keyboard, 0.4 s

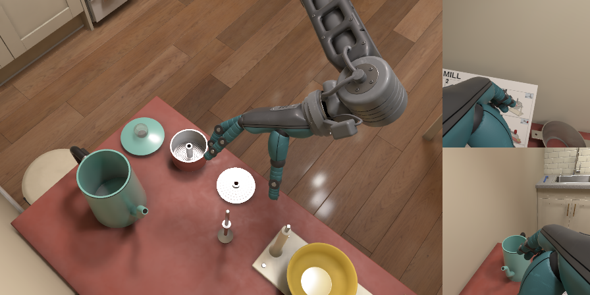R 44 586 270, -35 79 -50, -82 1 58, 96, tips 15 -12 123, 21 106 124, 4 106 125, -12 107 122. L 334 577 2, -61 76 22, 32 -2 95, 96, tips 15 12 123, 21 -106 124, 4 -106 125, -13 -107 122. Camera 915, 2 88 47, 100 -2 0

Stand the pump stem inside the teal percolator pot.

R> d4 f2 w15 i2 e5 l2
